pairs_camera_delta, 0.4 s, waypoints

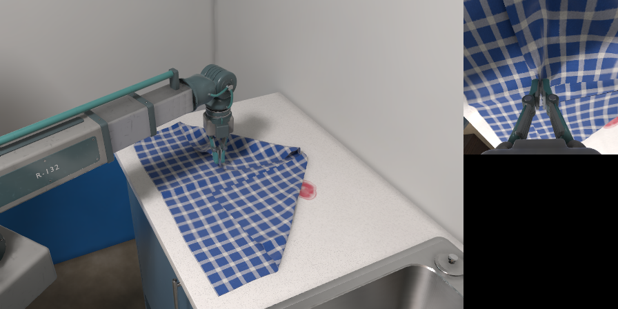R -35 6 1325, -1 81 58, 96 -16 23, 2. Base. Camera 1726, 1 -82 -58

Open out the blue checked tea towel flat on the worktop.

position x=+41 y=-149 z=+47 rotation rx=-0.1 ry=-18.4 rz=-13.0 grip=-1 | base forward=+0 left=+0 turn_left=+0.0
